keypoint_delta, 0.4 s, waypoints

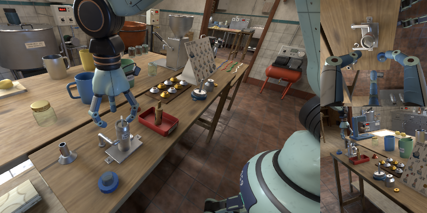R -113 274 341, 0 100 0, 38 0 -92, 63, tips 0 -40 147, 34 20 146, -34 20 146. Base. Camera 457, 3 56 83, 100 -6 0

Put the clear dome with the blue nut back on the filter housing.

R487548416492501501510500500t500500500i500500500m500500500 B499500500
